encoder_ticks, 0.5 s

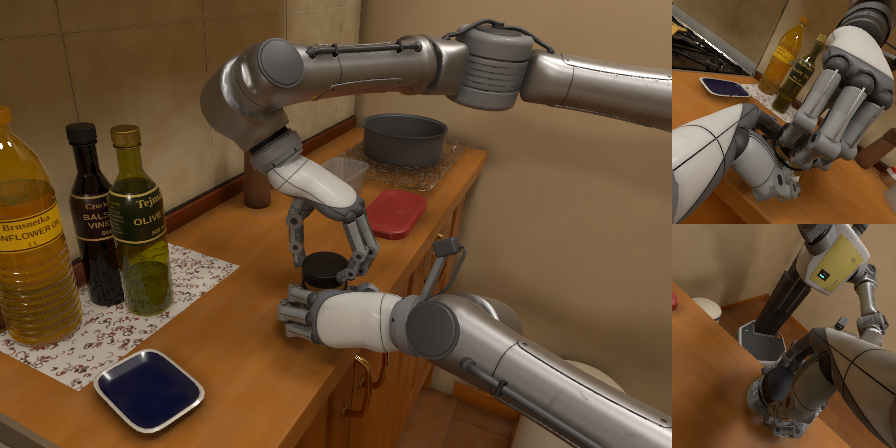R joints 82 59 -74 61 127 -112 -121, 644 -395 87, 0 0 -100, -83 56 0, 52, tips 13 14 134, 25 80 135, 6 84 135, -12 76 131. L joints 73 -1 -62 55 -146 22 -72, 650 -393 39, -5 -91 -40, -100 5 1, 62, tips 12 -10 134, 25 -85 136, 7 -90 135, -11 -89 132. Torso joints 683. Camera 832 134 429, -31 -84 -46, -95 32 5
2981,2715,1206,2739,3492,774,676,52,13,14,134,25,80,135,6,84,135,-12,76,131,2882,2035,1342,2670,383,2300,1223,62,12,-10,134,25,-85,136,7,-90,135,-11,-89,132,683

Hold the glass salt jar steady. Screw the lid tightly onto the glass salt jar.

2973,2715,1207,2741,3487,781,673,37,14,54,124,23,57,129,7,71,131,-11,71,130,2882,2035,1342,2670,384,2301,1223,47,16,-52,125,24,-62,131,6,-75,132,-11,-83,131,683
